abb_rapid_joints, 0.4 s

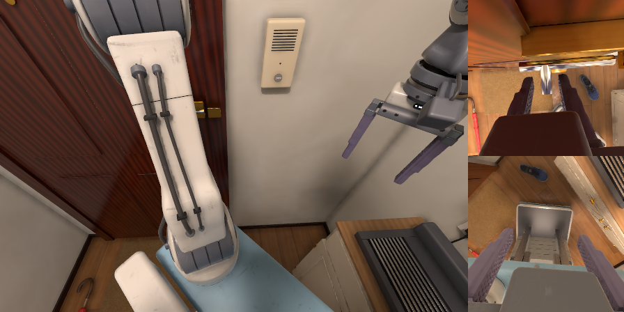R joints -35 3 95 0 83 35, 562 14 1357, 0 0 -100, 0 -100 0, 80. L joints 62 11 111 9 39 -23, 508 566 1239, 24 24 -94, 71 -70 0, 30. Torso joints 874. Camera 220 54 1618, 51 46 -73, 67 -74 0
T_ROB_R: MoveAbsJ [-35.2,2.7,94.7,0.0,82.5,35.2], vmax, fine, tool0;
T_ROB_R: g_MoveTo 80.0;
T_ROB_L: MoveAbsJ [62.1,11.1,110.9,8.9,39.2,-22.5], vmax, fine, tool0;
T_ROB_L: g_MoveTo 30.2;
Set_torso [874.3];

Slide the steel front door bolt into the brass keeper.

T_ROB_L: MoveAbsJ [62.1,11.8,111.1,9.1,38.3,-22.7], vmax, fine, tool0;
T_ROB_L: g_MoveTo 0.2;
